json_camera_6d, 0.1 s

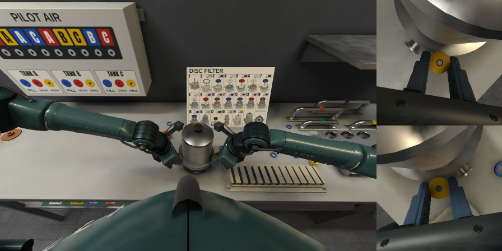R 109 127 533, -33 48 82, 51 -64 58, 25. L -41 126 534, 34 49 80, 49 63 -60, 25. Base. Head 0 47. Camera 555, 0 -68 -73
{"right": {"position": [0.109, 0.127, 0.533], "rotation": [-0.793, -0.608, 0.037, 0.514, -0.635, 0.577], "gripper": 0.025}, "left": {"position": [-0.041, 0.126, 0.534], "rotation": [0.802, -0.597, 0.025, 0.491, 0.635, -0.597], "gripper": 0.025}, "base": [0.000, 0.000, 0.000], "head": [-0.001, 0.818]}

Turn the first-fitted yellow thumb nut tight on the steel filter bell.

{"right": {"position": [0.110, 0.127, 0.533], "rotation": [-0.779, -0.625, 0.054, 0.540, -0.624, 0.565], "gripper": 0.000}, "left": {"position": [-0.042, 0.126, 0.534], "rotation": [0.816, -0.578, 0.008, 0.464, 0.647, -0.605], "gripper": 0.000}, "base": [0.000, 0.000, 0.000], "head": [-0.001, 0.817]}
